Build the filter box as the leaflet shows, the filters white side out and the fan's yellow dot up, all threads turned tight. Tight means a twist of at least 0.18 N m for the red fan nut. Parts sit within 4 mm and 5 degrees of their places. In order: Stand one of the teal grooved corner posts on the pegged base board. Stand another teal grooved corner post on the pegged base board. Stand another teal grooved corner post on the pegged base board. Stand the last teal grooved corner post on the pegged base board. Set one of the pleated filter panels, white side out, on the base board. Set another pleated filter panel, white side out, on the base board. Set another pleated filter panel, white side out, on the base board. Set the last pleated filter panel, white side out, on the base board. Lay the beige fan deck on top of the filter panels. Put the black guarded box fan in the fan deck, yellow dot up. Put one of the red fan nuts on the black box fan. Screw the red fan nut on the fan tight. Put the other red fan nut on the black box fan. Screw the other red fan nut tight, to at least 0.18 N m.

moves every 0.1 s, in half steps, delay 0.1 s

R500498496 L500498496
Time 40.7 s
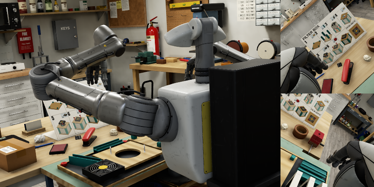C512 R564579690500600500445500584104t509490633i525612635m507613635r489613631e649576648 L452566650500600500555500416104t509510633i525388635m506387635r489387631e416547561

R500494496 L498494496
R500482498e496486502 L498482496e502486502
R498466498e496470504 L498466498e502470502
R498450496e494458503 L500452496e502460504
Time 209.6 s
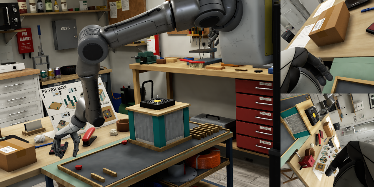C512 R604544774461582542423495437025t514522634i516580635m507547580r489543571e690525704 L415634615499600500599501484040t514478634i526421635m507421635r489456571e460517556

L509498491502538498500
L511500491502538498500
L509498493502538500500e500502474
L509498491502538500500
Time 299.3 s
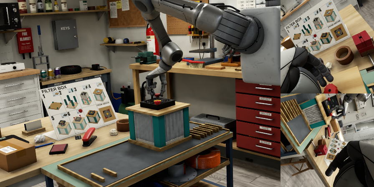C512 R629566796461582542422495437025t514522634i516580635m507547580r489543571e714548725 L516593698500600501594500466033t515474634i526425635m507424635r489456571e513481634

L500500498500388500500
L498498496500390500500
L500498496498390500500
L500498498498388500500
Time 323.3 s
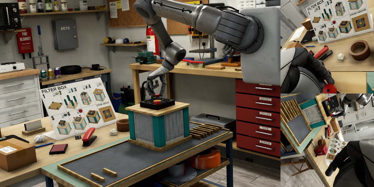C512 R629566796461582542422495437025t514522634i516580635m507547580r489543571e714548725 L516594698501600501598500481018t516467633i525433635m507432634r489454560e512485635

Lt500493498i500504499m500503499
Lt500501500i500499500m500499500
hold
Li499499500m500499500
Lt500500499i500499500m500499500
L500498496t500502500i500497500m500497500
Lt499505500i500494500m500494500r500501503
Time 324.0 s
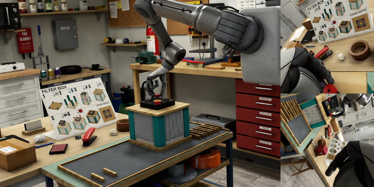C512 R629566796461582542422495437025t514522634i516580635m507547580r489543571e714548725 L516594698501600501598499481024t515470633i525431635m507430635r489454560e512485635

Lr500501506
Lr500501507
L500496498t500501501r500501506
L500488498r500501505
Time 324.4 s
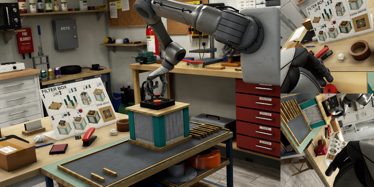C512 R629566796461582542422495437025t514522634i516580635m507547580r489543571e714548725 L516594698501600501598499481034t514475634i525425635m507424635r489455567e511485635

L500478496t500502500i500497500m500498500r500501503e504486498
L501456488t499505500i500494500m500494501r500501502e503470488
L504438480t499508500i500491500m500491501e500456478
L510426459t498510500i500490500m500490500
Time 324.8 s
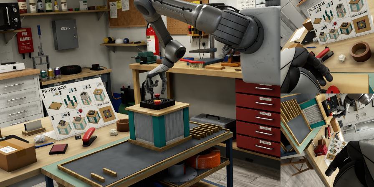C512 R629567796461582542422495437025t514522634i516580635m507547580r489543571e714548725 L516588697501600501598500481042t514478634i525420635m507420635r489457571e512478632

L516426439t498510500i500490500m500490500
L519434419
L522444410
L523454406
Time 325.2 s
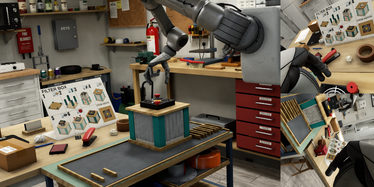C512 R629566796461582542423495437025t514522634i516580635m507547580r489543571e714548725 L519574684501600502598500481064t512489634i525409635m507409636r489457571e510466620

L522462410
L517474427
L511484449e500482476
L506494474
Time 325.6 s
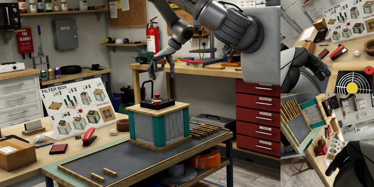C512 R629566795461582542422495437025t514522634i516580635m507547580r489543571e714548725 L523567668501600502598500481064t512489634i525409635m507409636r489457571e508459610

L503498490
hold
hold
hold
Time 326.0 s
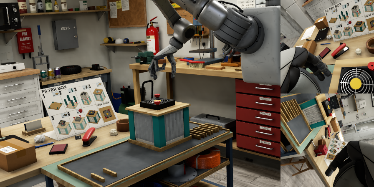C512 R629567796461582542422495437025t514522634i516580635m507547580r489543571e714548725 L524566666501600501598500481064t512489634i525409635m507409636r489457571e509458610

hold
hold
hold
hold
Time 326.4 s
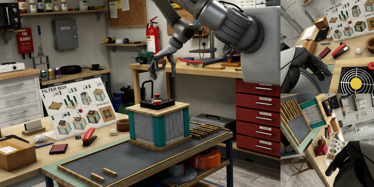C512 R629566796461582542422495437025t514522634i516580635m507547580r489543571e714548725 L524566666501600501598500481064t512489634i525409635m507409636r489457571e509458610

hold
hold
hold
hold
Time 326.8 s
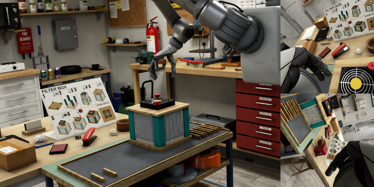C512 R629566796461582542422495437025t514522634i516580635m507547580r489543571e714548725 L524566666501600501598499481064t512489634i525409635m507409636r489457571e509458610

done
